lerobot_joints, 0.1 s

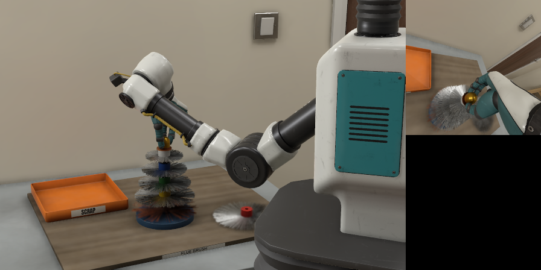R joints 43 9 79 -32 -109 66, 537 -395 981, 0 1 -100, 9 -100 -1, 22, tips 15 27 124, 24 64 126, 6 65 125, -10 40 65, -21 39 59. Torso joints 358. Base. Camera -97 1001 1468, 34 -89 -29, -93 -36 0
{"j1.pos": 42.5, "j2.pos": 8.6, "j3.pos": 78.8, "j4.pos": -31.6, "j5.pos": -109.5, "j6.pos": 66.0, "grip.pos": 23, "thumb_x.pos": 14.9, "thumb_y.pos": 27.1, "thumb_z.pos": 124.4, "index_x.pos": 24.1, "index_y.pos": 64.4, "index_z.pos": 125.7, "middle_x.pos": 5.8, "middle_y.pos": 64.8, "middle_z.pos": 125.0, "ring_x.pos": -9.9, "ring_y.pos": 40.3, "ring_z.pos": 64.8, "little_x.pos": -21.4, "little_y.pos": 39.1, "little_z.pos": 58.8, "t1.pos": 358.4, "forward.pos": 0.0, "left.pos": 0.0, "turn_left.pos": 0.0}

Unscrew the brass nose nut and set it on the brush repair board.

{"j1.pos": 35.5, "j2.pos": 13.1, "j3.pos": 92.1, "j4.pos": -18.2, "j5.pos": -102.0, "j6.pos": 44.4, "grip.pos": 7, "thumb_x.pos": 16.3, "thumb_y.pos": 42.4, "thumb_z.pos": 119.9, "index_x.pos": 23.1, "index_y.pos": 55.4, "index_z.pos": 123.8, "middle_x.pos": 5.8, "middle_y.pos": 59.8, "middle_z.pos": 123.0, "ring_x.pos": -9.9, "ring_y.pos": 40.3, "ring_z.pos": 61.8, "little_x.pos": -20.4, "little_y.pos": 40.1, "little_z.pos": 55.8, "t1.pos": 358.4, "forward.pos": 0.0, "left.pos": 0.0, "turn_left.pos": 0.0}
